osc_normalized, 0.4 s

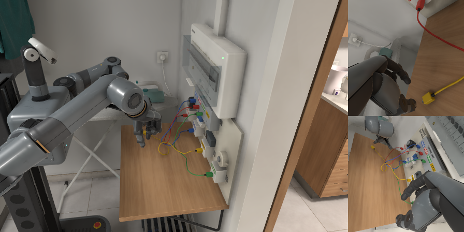R 453 -301 333, 3 -8 -100, 59 81 -5, 18, tips 17 23 123, 26 70 125, 6 44 74, -13 40 66. L 481 221 81, -27 25 -93, -57 -82 -6, 18, tips 16 -22 123, 26 -70 124, 6 -44 75, -13 -41 66. Base. Camera 420 -981 815, 15 85 -50, 99 -16 3

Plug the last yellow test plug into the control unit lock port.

[-0.002, 0.006, -0.001, 0.004, 0.004, -0.002, 0.63, 0.000, 0.000, 0.000, 0.000, 0.000, 0.000, 0.000, 0.000, 0.000, 0.000, 0.000, 0.000, -0.008, 0.003, -0.089, 0.033, -0.010, 0.151, 0.62, 0.000, 0.000, 0.000, 0.000, 0.000, 0.000, 0.000, 0.000, 0.000, 0.000, 0.000, 0.000, 0.000, 0.000, 0.000]
